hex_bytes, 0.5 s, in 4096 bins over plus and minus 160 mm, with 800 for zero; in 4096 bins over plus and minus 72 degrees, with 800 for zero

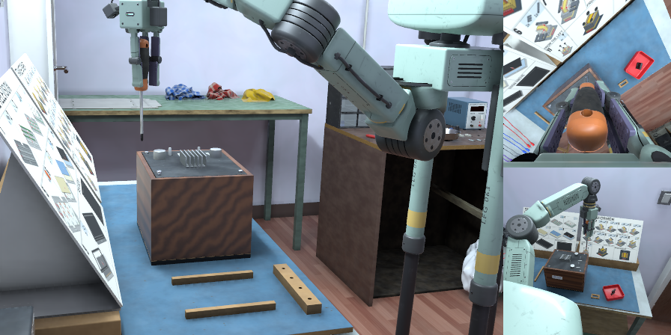R -211 116 1211, 0 100 0, 39 -1 92, 28. Base. Camera 441, 1 24 97, 100 -4 0

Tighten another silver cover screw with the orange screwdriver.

7CA8028037FB807166FF4800800800
